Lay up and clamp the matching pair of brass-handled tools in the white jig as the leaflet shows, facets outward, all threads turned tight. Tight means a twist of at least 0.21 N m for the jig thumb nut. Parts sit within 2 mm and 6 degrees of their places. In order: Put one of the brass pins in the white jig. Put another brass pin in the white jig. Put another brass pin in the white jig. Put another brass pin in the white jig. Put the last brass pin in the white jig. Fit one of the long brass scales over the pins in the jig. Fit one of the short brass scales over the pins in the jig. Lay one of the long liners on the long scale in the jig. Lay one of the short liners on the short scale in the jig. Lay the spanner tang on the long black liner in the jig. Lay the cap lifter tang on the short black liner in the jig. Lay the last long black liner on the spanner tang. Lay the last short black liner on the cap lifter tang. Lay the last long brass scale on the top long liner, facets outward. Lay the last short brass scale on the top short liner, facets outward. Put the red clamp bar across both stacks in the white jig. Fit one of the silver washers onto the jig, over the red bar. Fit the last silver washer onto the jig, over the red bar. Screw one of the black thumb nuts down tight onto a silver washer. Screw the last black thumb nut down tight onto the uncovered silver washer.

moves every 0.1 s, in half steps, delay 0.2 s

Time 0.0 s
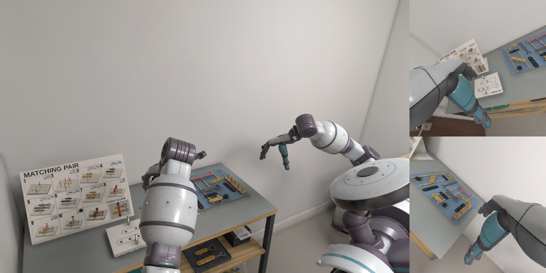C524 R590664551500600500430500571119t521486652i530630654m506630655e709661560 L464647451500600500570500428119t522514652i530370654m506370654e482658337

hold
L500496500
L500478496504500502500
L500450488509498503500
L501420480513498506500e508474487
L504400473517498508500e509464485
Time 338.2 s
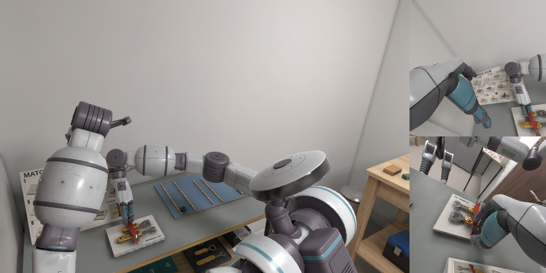C524 R420702490500600500532500405036t521530653i533586655m509586654e515658524 L405609448489597523571524433119t522514652i530370654m506370654e426646339

Rt500504500i500495500m500496500
R498500501t500505500i500494500
R498500501500502500500t500505500i500494500m500496500
Rt500504500i500494500m500496500
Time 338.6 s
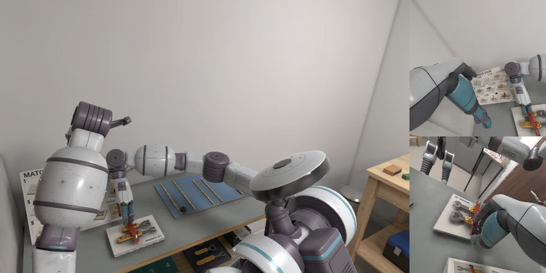C524 R420702489500600500533500405031t521532653i533583655m509584654e515658524 L405609448489597523571524433119t522514652i530370654m506370654e426646339

R500500500500504500500t500504500i500499500m500496500
R500500500500508500500t500499500m500496500
R500500500500522500500m500496500
R500500500500538500500m500496500
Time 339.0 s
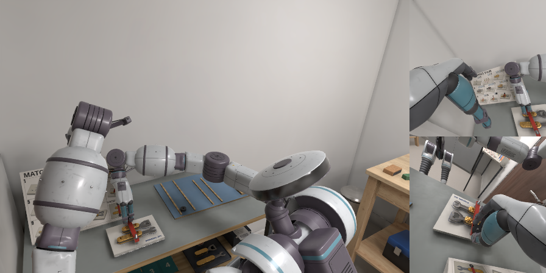C524 R419702490500600500530500405024t521535654i534579655m509579654e516658525 L405609448489597523571524433119t522514652i530370654m506370654e426646339

R499500503500562500500m500495500e555496564
R499500503499586503500t500504499i500497499m500500499
R501500502499598503500t501511497i500494498m500497498e592476588
R502498503498598504500t502517496i499492498m499494497
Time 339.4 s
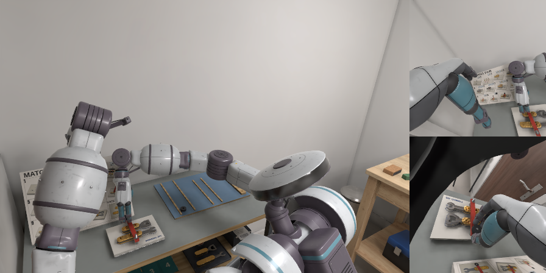C524 R419702489501600501496501400024t521533654i533579655m509576655e526658537 L405609448489597523571524433119t522514652i530370654m506370654e426646338

R501496502498592504500t503519495i499491498m499492497e575442554
R502496499498582504500
R501496497498576504500t504517496i498490497e547414515
R501498497498572504500m500495498
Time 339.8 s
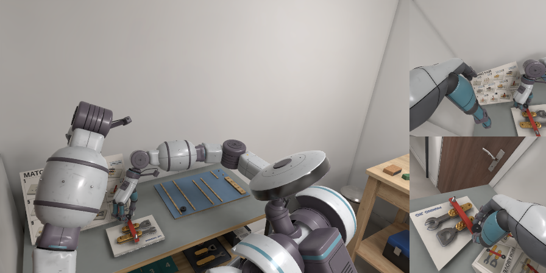C524 R419702490501600501434502425019t520537653i534578655m509574653e541646549 L405609448489597523571524433119t522514652i530370654m506370654e426646338

R501496497499568503500
R500496496499566503500e512394466
R500498496499564503500e502404458
R500498496501564502500e492448469
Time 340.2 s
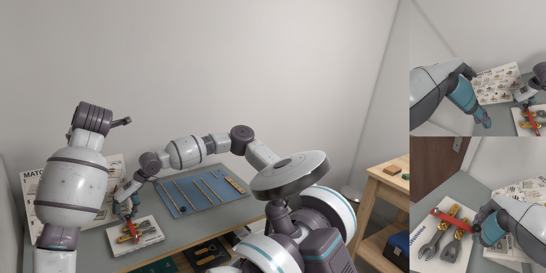C524 R420703490501600500405501468019t520536653i534577655m509573653e546627546 L405609448489597523571524433119t522514652i530370654m506370654e426646339

R498498497500564500500e484496486
R498500497501572502500e475534497
R496498498501584502500t506518495m500496498e459532484
R496498498501596502500
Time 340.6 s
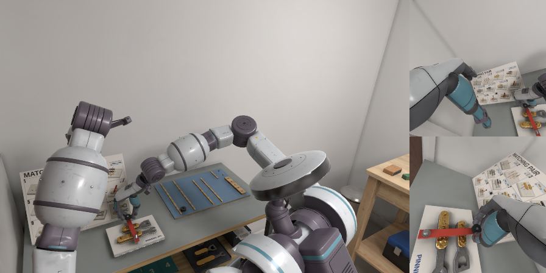C524 R420703491501600499401501514019t519536653i534577655m509573653e544624543 L405609448489597523571524433119t522514652i530370654m506370654e426646339

R495498496503600501500e436474429
R495498496503602501500e426500429
R494498499503602501500e421528432
R493498500502602499500e418570443
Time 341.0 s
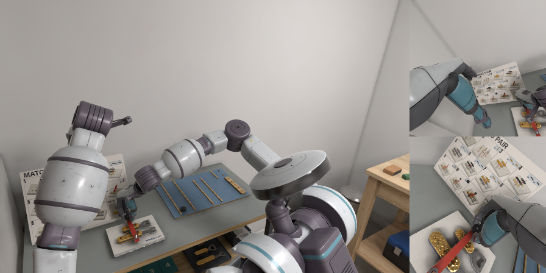C524 R420703490500600499432501574019t519536653i534577655m509573653e532624532 L405609448489597523571524433119t522514652i530370654m506370654e426646338

R496500500502604499500e420582442
R496500500503594498500
R496500500503572498500t508519495
R496498500503546498500
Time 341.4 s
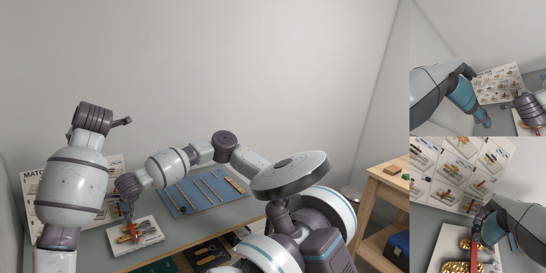C524 R420703490499600499499501600019t519536653i534577654m509574653e517637521 L405609448489597523571524433119t522514652i530370654m506370654e426646338

R495498503502522499500
hold
hold
R496500505
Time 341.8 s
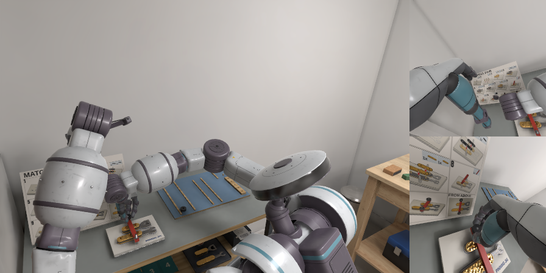C524 R420703490500600500527500596019t519536653i534577655m509574653e513640516 L405609448489597523571524433119t522514652i530370654m506370654e426646338

Rt504509498i499495499m500498499
Rt500499500i500499500m500499500
Ri500501500m500501500
R495500503500498500500
R497500502500492500500t501500500i500502500m500502500
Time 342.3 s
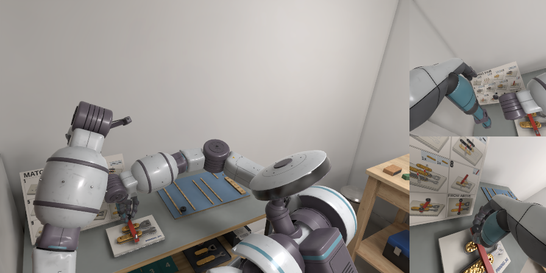C524 R420703490500600500527500596022t518534653i534578655m508574653e513640516 L405609448489597523571524433119t522514652i530370654m506370654e426646338

R498500501500482500500i500502500m500502500
R498500501500462500500t501496500i500505500m500506500
R499500503500438500500t502494500i500506500m501510501e538478545
R499500503500416500500t502496500m501511501e552492566
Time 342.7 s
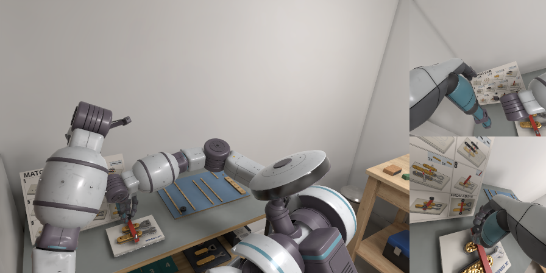C524 R420703490500600500513500599026t519533653i534581655m508578654e515639519 L405609448489597523571524433119t522514652i530370654m506370654e426646338

R501498502500402500500t502499500m500505501
R501498502500394500500t501501500m500501500e573524591
R501498502498390501500m500498500
R500500500498392501500e580534584
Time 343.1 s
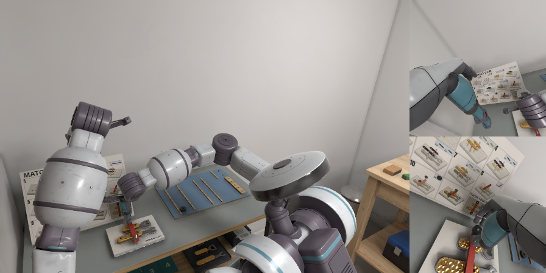C524 R420703490501600501440500580037t521530653i534585655m509587655e527639534 L405609448489597523571524433119t522514652i530370654m506370654e426646339

R500502500498396501500e574532571
R500500500498402501500e561506551
R498500501497414502500e550472530 Le498504504
R500496500496422500500e537466517
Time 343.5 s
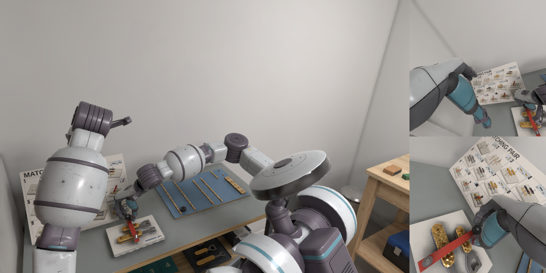C524 R420703490501600502402500519036t521530653i534585655m509586655e541643548 L405609448489597523571524433119t522514652i530370654m506370654e426646339

R500494500497428499500
R500500500497430499500
R497502502497432499500e498556511
R497502502497430499500e487554501
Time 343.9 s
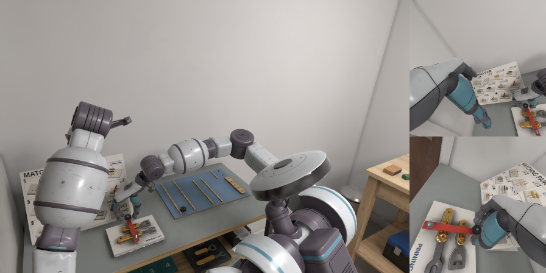C524 R420702490500600501406500467036t521530653i534585655m509586655e546644551 L405609448489597523571524433119t522514652i530370654m506370654e425646339

R497500499497428499500
R499502498499426498500e462564482
R500502500499422498500
R501502497499414498500
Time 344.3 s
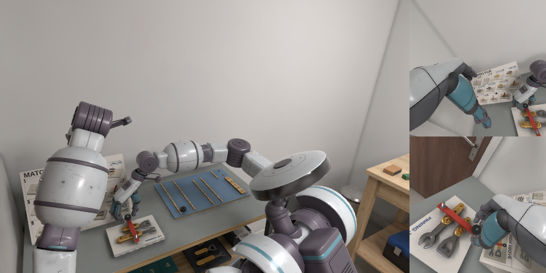C524 R419702490499600501430500428036t521530653i534585655m509586655e541656550 L405609448489597523571524433119t522514652i530370654m506370654e425646339

R499504498500408496500e422532434
R498500497501400497500
R500500496501396497500e401494397
R502500496502410496500e420470404
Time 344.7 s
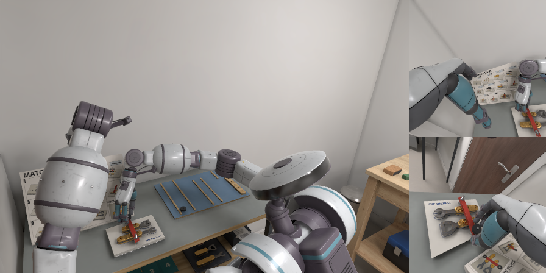C524 R419702490498600500489500401036t521530653i534585655m509586655e526664538 L405609448489597523571524433119t522514652i530370654m506370654e425646339

R502496496502432496500e438456418
R502498499502462496500
hold
hold
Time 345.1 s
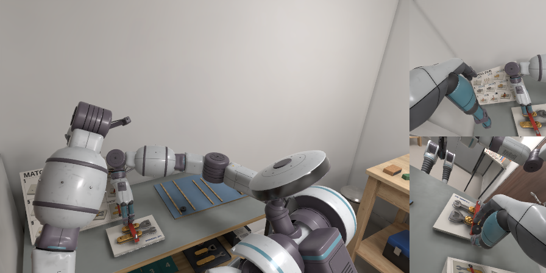C524 R419702489499600499539499408035t521530653i534585655m509586655e514658522 L405609448489597523571524433119t522514652i530370654m506370654e425646339

R501500502502500499500
Rt500502500i500498500m500498500
Rt500505500i500494500m500495500
Rt500505500m500495500
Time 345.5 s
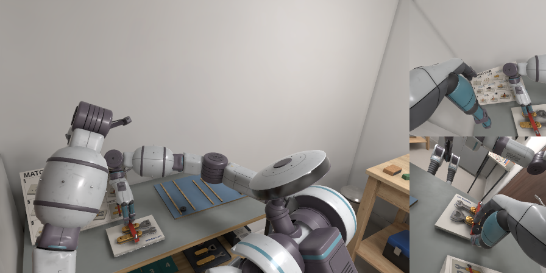C524 R419702490500600500540500408035t521530653i534585655m509585655e514658522 L405609448489597523571524433119t522514652i530370654m506370654e425646339

Rt500505500i500494500m500495500
R498500501500502500500t500504500i500494500m500495500
R500500500500506500500t500499500i500494500m500495500
R500500500500510500500i499499500m500495500
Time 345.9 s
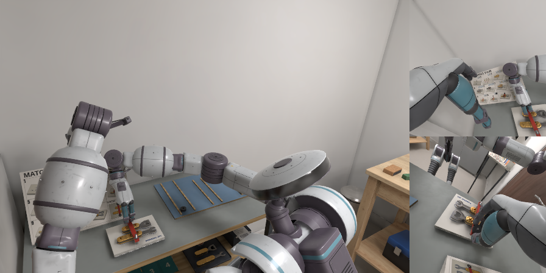C524 R419702490500600500539500408023t521535654i534579655m509579655e513658522 L405609448489597523571524433119t522514652i530370654m506370654e425646339

R498500501500524500500t500502500i499496499m500499500e523496528
R499502503500544500500t501510498i499494498m500498499
R499500503498570501500t502517496i499491497m500496497e561498577
R499500503499590503500t503521494i498489496m499493496
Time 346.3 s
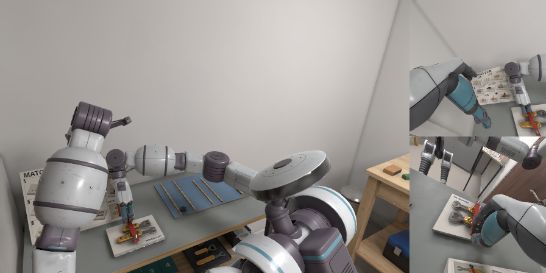C524 R419702489501600501522501402022t520535654i534577655m509576655e518658527 L405609448489597523571524433119t522514652i530370654m506370654e425647339

R499498503499600503500t503519495e590476589
R501498502498600504500
R500498500498594504500e577446558
R498498501498586504500i498488497e564428537 Le500498500
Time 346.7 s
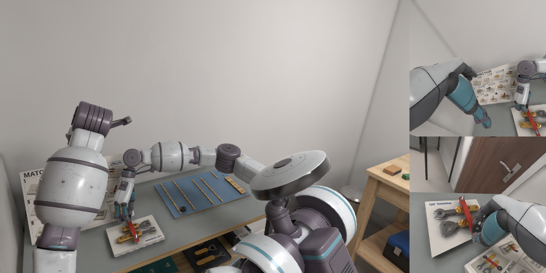C524 R419702490501600502456502410019t520537653i534577655m508575654e534653544 L405609448489597523571524433119t522514652i530370654m506370654e425646339

R500496500498578504500
R500496500498572504500e538404500
R499498498499566503500
R499498498499564503500
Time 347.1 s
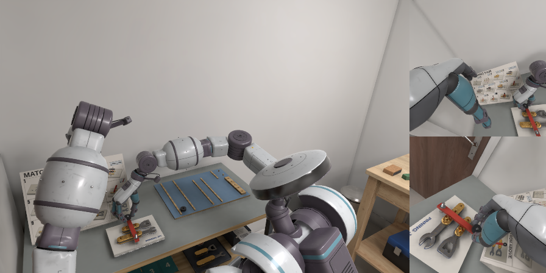C524 R419703490501600500413501450019t520536653i534576655m508575653e545636548 L405609448489597523571524433119t522514652i530370654m506370654e425646339

R499498498499564503500
R499498498501564502500e494424457
R497498499502562499500e487468473
R497500499500570500500e476514489
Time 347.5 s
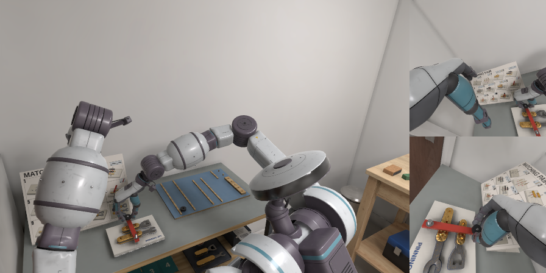C524 R420703490500600500400500495019t520536653i534576655m508575653e546617541 L405609448489597523571524433119t522514652i530370654m506370654e425646339

R498500501501580502500e466548498
R498500501503588501500e452552488
R497500499502596499500
R497500499502602499500e430490428
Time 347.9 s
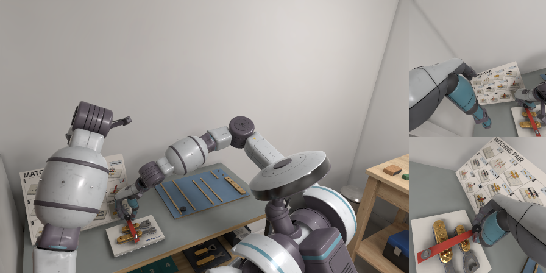C524 R420703490500600499412500548019t520536653i534576655m508575653e540624539 L405609448489597523571524433119t522514652i530370654m506370654e425646339

R497498499502604499500t505519495m500495499
R497498499503604498500e419550436
R497500499503606498500e417604451
R498502501501598497500e424596449 Le502496496
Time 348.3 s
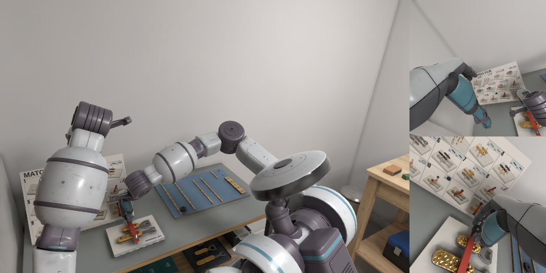C524 R420703490499600499477500597019t519536653i534576655m508575654e525627526 L405609448489597523571524433119t522514652i530370654m506370654e425646339

R498500501501578497500
R500500500502554496500t507520495
R498500501502528496500
hold
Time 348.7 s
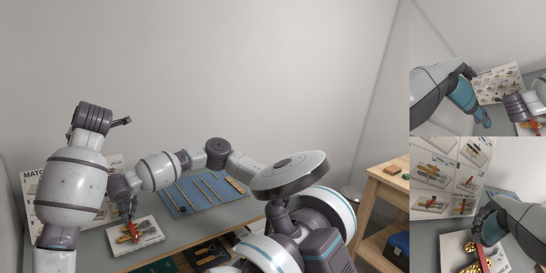C524 R420703490499600500524500597019t519536653i534575655m508575654e514640518 L405609448489597523571524433119t522514652i530370654m506370654e426646339

hold
hold
Rt504512497i499494498m500497499
Rt501502500i500499500m500499500
R498500501499498498500t500499500i500501500m500501500
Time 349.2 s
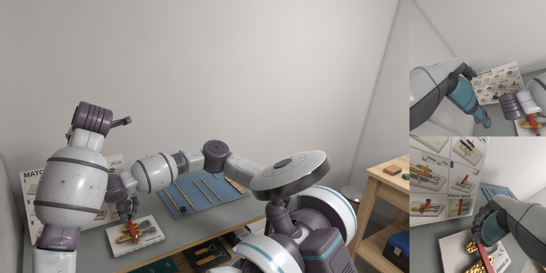C524 R420703490500600501527499596020t519535653i534576655m508575654e513641516 L405609448489597523571524433119t522514652i530370654m506370654e426646339

R498502501499496498500
R498502501499488498500t501500500i500501500m500501500
R500500500499474498500t501500500i500501500m500501500
R501500502500448500500t501497500i500504500m500504500e532480539
R501502502500424500500t502494499i500509499m500509499
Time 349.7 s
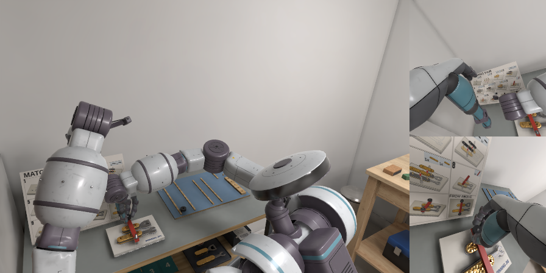C524 R420703490500600501521499598024t518533654i534577655m508577655e514640518 L405609448489597523571524433119t522514652i530370654m506370654e426646339

R503500501498406501500m500510499e562496579
R502500499497394499500t502498500m501505500e572524594
R501500502499388498500t501501500i499501500
R499500503498388501500t501502500
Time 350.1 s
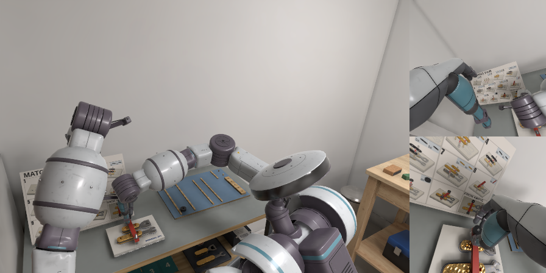C524 R420703490500600501464499593038t520528653i534585655m508586654e526639533 L405609448489597523571524433119t522514652i530370654m506370654e426646338

R501500502498396501500e575536576
R501500502498402501500
R500500500497410499500e548538545
R498498501496416500500
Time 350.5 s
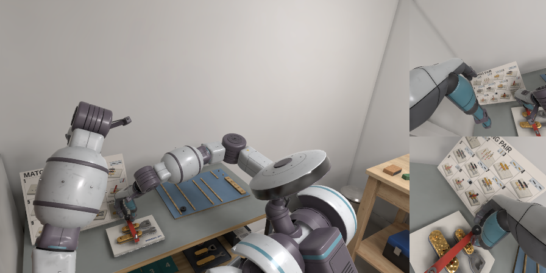C524 R420703490501600502409500541036t521530653i533586655m509586654e540646548 L405609448489597523571524433119t522514652i530370654m506370654e425647339

R500500500496422500500
R500502500497424499500e509550513
R498502501497424499500
R498502501497424499500
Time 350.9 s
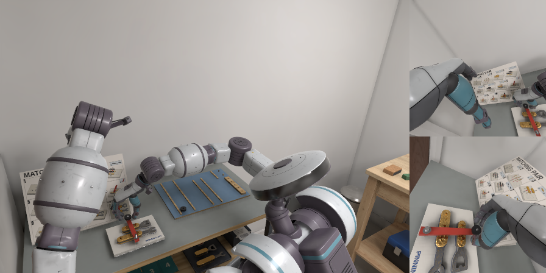C524 R420702490500600501402500482036t521530653i533586655m509586654e545654552 L405609448489597523571524433119t522514652i530370654m506370654e426646339

R497502499497430499500
R499500498499438498500e470536479
R501500497499458498500
hold
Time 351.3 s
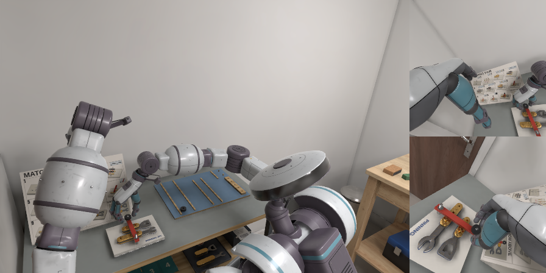C524 R419702490499600501424500435036t521530653i533586655m509586654e541665550 L405609448489597523571524433119t522514652i530370654m506370654e426646339

R500502500499496498500
hold
hold
hold
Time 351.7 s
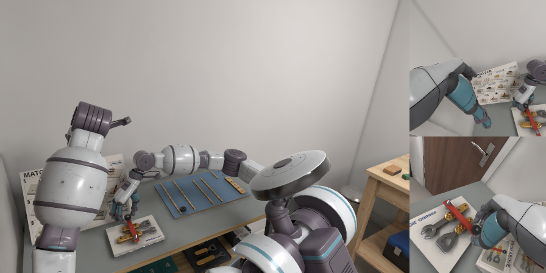C524 R419702490500600500434500425036t521530653i533586655m509586654e539666549 L405609448489597523571524433119t522514652i530370654m506370654e426646338

R500500500500502500500t500504500i500496500m500496500
Ri500495500m500495500
R500500500500502500500t500504500i500495500m500495500
R500500500500504500500t500504500i500495500m500495500
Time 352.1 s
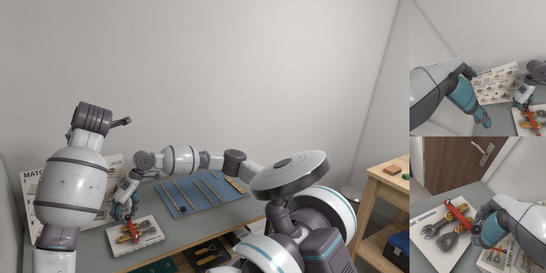C524 R419702490500600500433500426030t521533653i533582655m509583654e539666549 L405609448489597523571524433119t522514652i530370654m506370654e426646338

R500500500500510500500i500495500m500495500
R500500500500526500500t500498500i500495500m500495500
R500500500500544500500i500500499m500495500e525468517
R500500500500560500500i500501500m500495500
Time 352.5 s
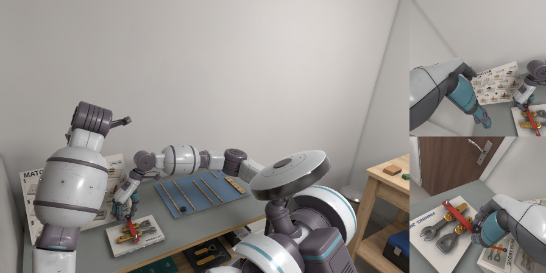C524 R419702490500600500426500433023t521533653i534578655m509577654e540664550 L405609448489597523571524433119t522514652i530370654m506370654e426646338

R500498500499570503500m500495500
R502498499499574503500t501507499i500496500m499498499e514474507
R503500501501578502500t502515497i499492498m499496497e499496498
R502502499500580500500t502519495i499491497m499492495
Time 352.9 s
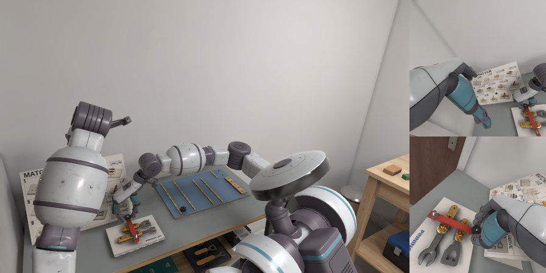C524 R419702490500600500403500474024t521532653i534578655m509574655e545656553 L405609448489597523571524433119t522514652i530370654m506370654e426646339

R500500500501586502500
R500500500501590502500t502517496i499492498m500491497
R499500498503596501500e445464452
R499500498502600499500
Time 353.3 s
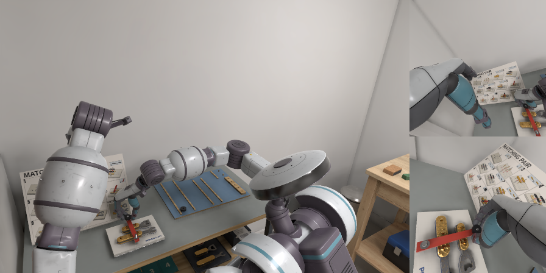C524 R420703490500600499406500535020t521535653i534576654m509574654e540653549 L405609448489597523571524433119t522514652i530370654m506370654e426646338

R499500498502602499500e426476429
R499500498502604499500e423482421
R498500497503604498500e422464408
R498500497502604496500e425476405
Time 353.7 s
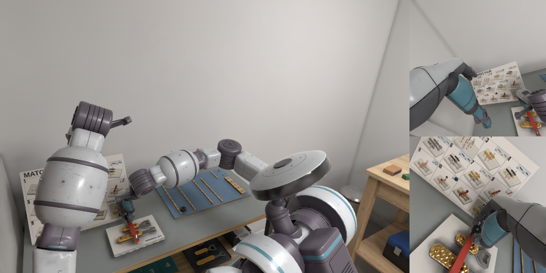C524 R420703490499600499454501589020t520534653i534575655m509573655e526648536 L405609448489597523571524433119t522514652i530370654m506370654e426646339

R498500497503594498500
R499500498502574499500e455498436
R497500499502548499500t505518495m499491495e474484455
hold
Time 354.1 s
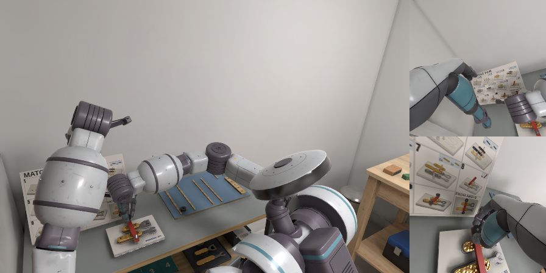C524 R420703490499600500518500598020t519535653i534575655m509574655e515646521 L405609448489597523571524433119t522514652i530370654m506370654e426646338

R497500499501506497500
hold
hold
Rt502509498i499496498m500495498
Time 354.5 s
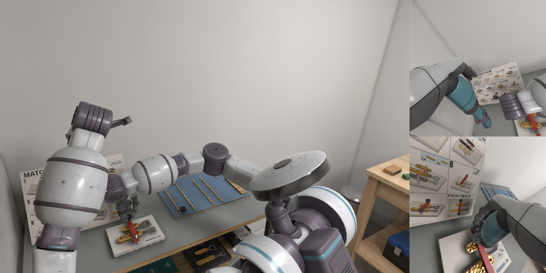C524 R420703490500600500528500596020t520535653i534575655m509574654e513645517 L405609448489597523571524433119t522514652i530370654m506370654e426646339

R497500499500498500500t499500500i500499500m500500501
Rt500499500i500501500m500501500
R497500499500496500500
R497500499499488498500t501500500i500501500m500501499
R498500501499476498500t501499500i500501500
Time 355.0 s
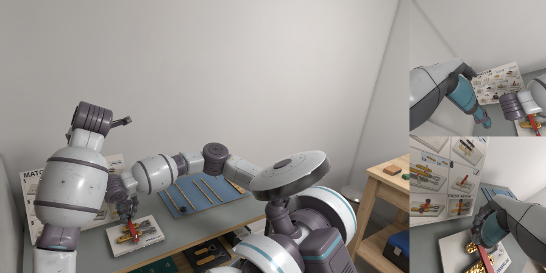C524 R420703490500600501527499596023t520533653i534577655m509576655e513644518 L405609448489597523571524433119t522514652i530370654m506370654e426646339

R498500501500456500500t501495500i500505500m500505500e525482532
R500500500500436500500t501493500i500509500m500511500
R501498502500420500500t501496500i500507500m500512500e555480564
R501500502498408501500t501500500m500505500
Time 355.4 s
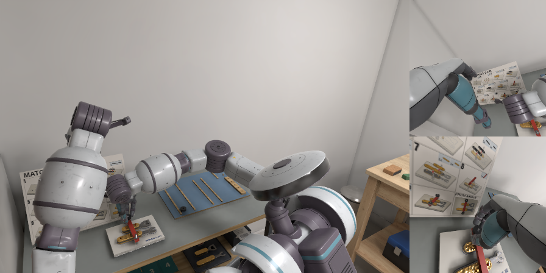C524 R419703490501600501496499600033t521529653i534582655m509582655e518641523 L405609448489597523571524433119t522514652i530370654m506370654e426646339

R501500502498404501500t500502500e571494578
R500500500498404501500t500503500m500498500
R500498500498404501500e569516570
R500502500497404499500
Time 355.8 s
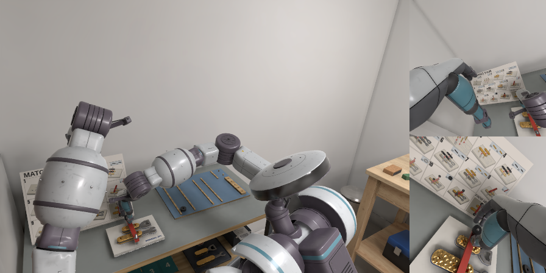C524 R419703490500600501434499576037t521529653i534586655m509587654e531640538 L405609448489597523571524433119t522514652i530370654m506370654e426646338

R501500502497404499500e562538560
R499500503498406501500e551530546
R498498501497414502500e538524533
R499498498496422500500
